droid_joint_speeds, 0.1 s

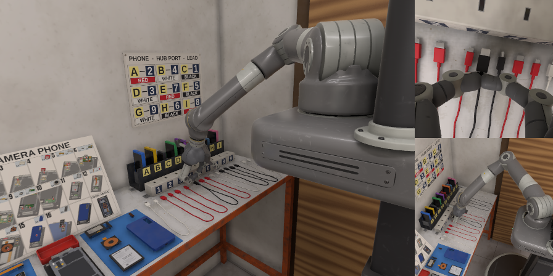R joints 55 80 54 107 84 -55 -19, 624 -106 819, 29 -8 -96, 9 -99 11, 0, tips 0 -14 157, 30 126 155, 0 4 158, -30 127 155. Torso joints 889. Base. Camera -108 535 1267, 68 -68 -27, -72 -70 -4

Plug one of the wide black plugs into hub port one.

[0.01, -0.01, 0.00, 0.03, -0.01, 0.00, 0.02, 1.00, 0.000, 0.000, 0.000, 0.000, 0.000, 0.000, 0.000, 0.000, 0.000, 0.000, 0.000, 0.000, 0.000, 0.000, 0.000, 0.00]
